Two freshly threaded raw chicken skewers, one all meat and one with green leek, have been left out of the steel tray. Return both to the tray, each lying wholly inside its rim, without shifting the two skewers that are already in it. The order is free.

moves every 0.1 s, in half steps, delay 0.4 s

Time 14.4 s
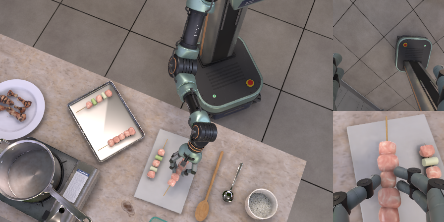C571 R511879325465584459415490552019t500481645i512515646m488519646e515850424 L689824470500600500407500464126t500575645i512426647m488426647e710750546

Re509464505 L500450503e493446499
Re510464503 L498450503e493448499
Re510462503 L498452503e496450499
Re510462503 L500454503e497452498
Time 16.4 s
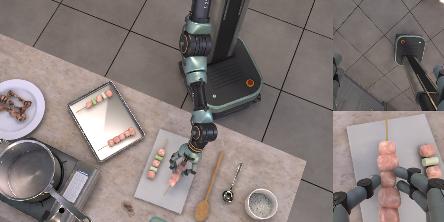C571 R511880325465584459415490552019t500481645i512515646m488519646e525808425 L689778470500600500407500464126t500575645i512426647m488426647e710705546

Re509476489 L500482503e498480499
R500496503 L499484504e498482499
L499488504e498486499
L499492504e498490499
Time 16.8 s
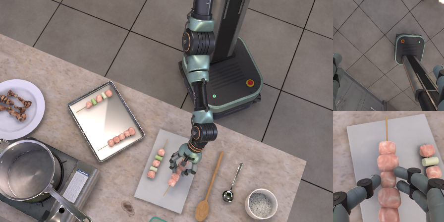C571 R511880325465584459415490552019t500481645i512515646m488519646e527802423 L689773470500600500407500464126t500575645i512426647m488426647e710700546

hold
hold
R496496505501502498500
R483496515501504498500
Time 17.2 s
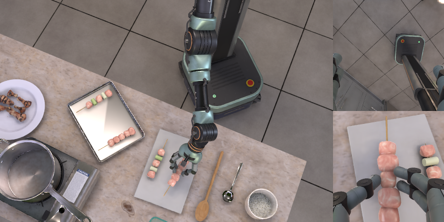C571 R511880325465584459415490552019t500481645i512515646m488519646e528799422 L689771470500600500407500464126t500575645i512426647m488426647e710698546

R467496530500506500500
R444496548500510500500
R426496561500514500500 L496496505
R416496568500514500500
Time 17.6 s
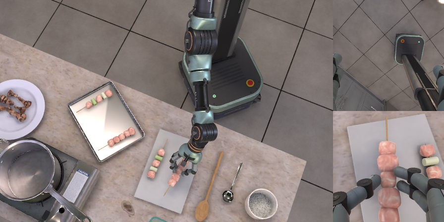C571 R511879326465585460416490553019t500481645i512515646m488519646e527799423 L689771470500600500407500464126t500575645i512426647m488426647e710698546

R413496572500514500500
R414496570500516500500
R416498571500516500500
R417498570500516500500
